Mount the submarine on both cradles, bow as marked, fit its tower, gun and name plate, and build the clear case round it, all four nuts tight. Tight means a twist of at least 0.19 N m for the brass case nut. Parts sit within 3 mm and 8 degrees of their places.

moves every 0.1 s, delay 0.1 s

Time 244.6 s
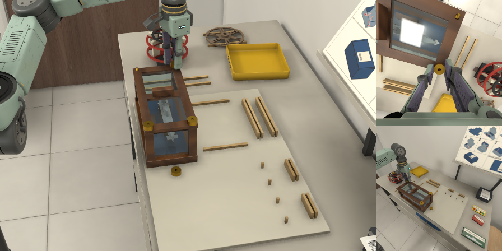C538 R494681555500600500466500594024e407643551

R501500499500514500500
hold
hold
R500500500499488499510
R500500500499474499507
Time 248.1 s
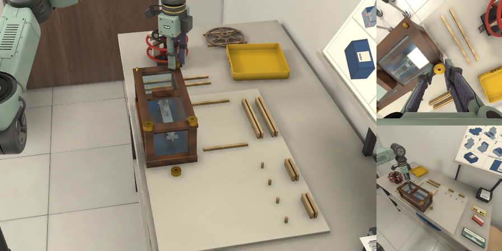C538 R494681555500600500560500580025e405635548

R500500500500558500500
R500500500500560500500
R500500500500559500500
R500500500500559500500
R501500500500560500500
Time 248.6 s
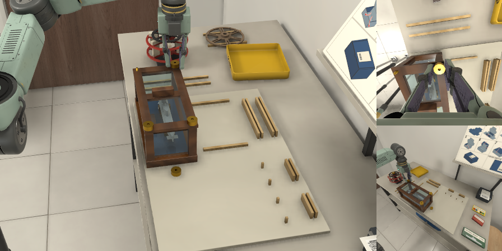C538 R494681555500600500598500480024e406642550

R501500500500558500500e500500500
R501500500500559499500
R501500500500559499500e499499500
R501500500500559500500e499497499
R501500500500560500500
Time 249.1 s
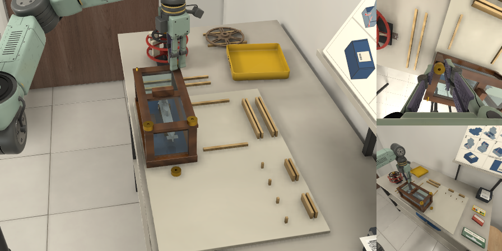C538 R494681555500600500526500404024e406642550

R501500500500560500500e499498499
R501500500500560500500
R500500500500560500500e501504501
R500500499499558500500e499499500
R500500499500558500500e499496499
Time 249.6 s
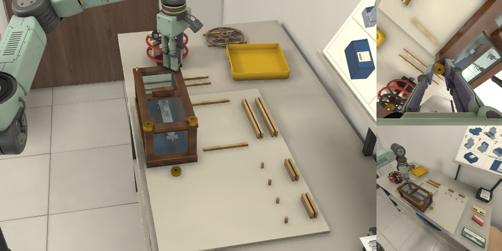C538 R494681556500600500425500434024e406642551

R500501499500560500500
R500501500500559500500e500499500
R500501500499560500500e499496499
R500501500500559500500
R500501500500559500500e500501500
